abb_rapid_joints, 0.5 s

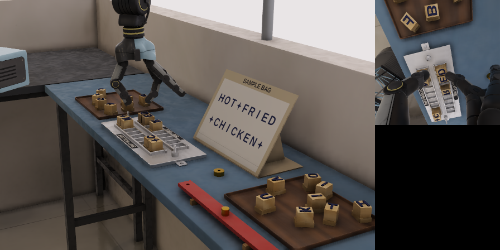R joints 23 34 9 126 -20 19 51, 559 -145 90, 3 -3 -100, 67 -75 4, 37, tips 0 -31 176, 30 120 161, 0 29 178, -30 123 159. Torso joints 556. Camera -701 -1039 535, 82 47 -33, 50 -87 0
MoveAbsJ [23.2,34.4,8.9,126.3,-19.7,18.7,50.9], vmax, fine, tool0;
g_MoveTo 36.9;
Set_thumb [0.0,-31.2,175.8];
Set_index [30.3,120.2,160.7];
Set_middle [0.0,28.9,178.0];
Set_ring [-30.3,122.6,158.9];
Set_torso [556.2];

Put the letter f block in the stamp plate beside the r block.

MoveAbsJ [5.0,34.9,1.5,124.0,-8.2,20.6,81.1], vmax, fine, tool0;
g_MoveTo 37.2;
Set_thumb [0.0,-31.0,175.8];
Set_index [30.3,124.2,157.4];
Set_middle [0.0,28.5,177.9];
Set_ring [-30.3,125.2,156.2];
